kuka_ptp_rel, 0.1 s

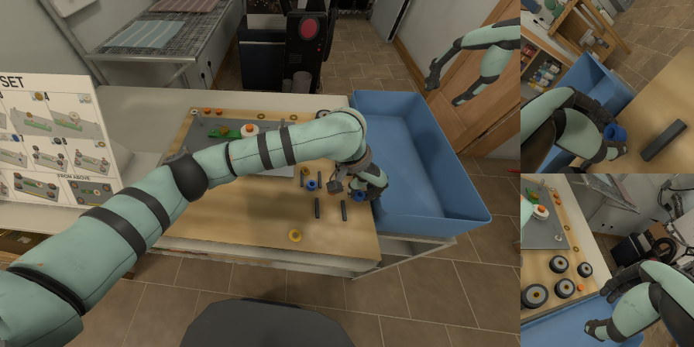R joints 75 78 -26 109 121 -101 50, 527 -252 244, 0 0 -100, 87 50 0, 34, tips 12 16 105, 18 62 105, 3 62 105. L joints 81 10 -55 83 92 -81 12, 444 -184 26, 0 0 -100, 0 100 0, 19, tips 13 -22 105, 18 -54 106, 3 -54 105. Torso joints 162. Base. Head 7 42. Camera 195 9 444, 56 10 -82, 12 -99 -3

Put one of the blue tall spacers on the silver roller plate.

L: GRIP(17.8)
L: SET_thumb({thumb_x -0.1, thumb_y -1.2, thumb_z 0.1})
L: SET_index({index_x 0.0, index_y 1.5, index_z -0.3})
